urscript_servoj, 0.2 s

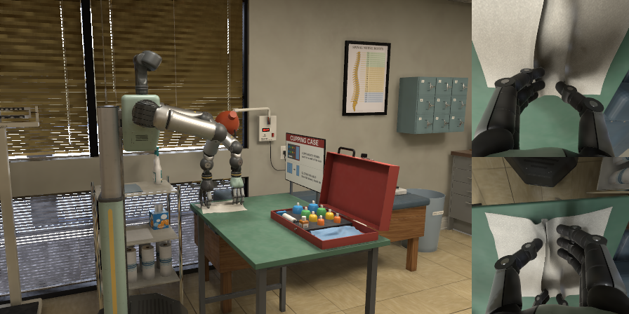R joints 76 -4 -115 86 -64 -12 80, 390 83 23, -1 3 -100, -18 98 3, 22, tips 0 -22 145, 23 19 146, 0 18 146, -23 18 146. L joints 83 13 -121 71 -58 2 71, 564 107 26, 0 3 -100, -16 99 3, 16, tips 0 18 144, 23 -18 146, 0 -16 146, -23 -28 146. Torso joints 834. Base. Camera 86 -2050 631, 21 96 -15, 98 -22 0
servoj([1.3294, -0.0733, -2.0016, 1.5040, -1.1150, -0.2126, 1.3949]) # right
rq_move(210) # right
set_thumb([0.000, -0.022, 0.145]) # right
set_index([0.023, 0.019, 0.146]) # right
set_middle([0.000, 0.018, 0.146]) # right
set_ring([-0.023, 0.018, 0.146]) # right
servoj([1.4449, 0.2197, -2.1079, 1.2433, -1.0197, 0.0415, 1.2323]) # left
rq_move(222) # left
set_thumb([0.000, 0.018, 0.144]) # left
set_index([0.023, -0.018, 0.146]) # left
set_middle([0.000, -0.016, 0.146]) # left
set_ring([-0.023, -0.028, 0.146]) # left
set_torso([0.834])
set_base([0.000, 0.000, 0.0000])

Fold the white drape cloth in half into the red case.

servoj([1.3294, -0.0786, -2.0019, 1.4992, -1.1215, -0.2124, 1.4016]) # right
rq_move(202) # right
set_thumb([0.000, -0.023, 0.145]) # right
set_index([0.023, 0.022, 0.146]) # right
set_middle([0.000, 0.021, 0.146]) # right
set_ring([-0.023, 0.021, 0.146]) # right
servoj([1.4432, 0.2223, -2.1042, 1.2466, -1.0163, 0.0388, 1.2364]) # left
rq_move(218) # left
set_thumb([0.000, 0.020, 0.144]) # left
set_index([0.023, -0.019, 0.146]) # left
set_ring([-0.023, -0.028, 0.147]) # left
set_base([0.000, 0.000, -0.0005])
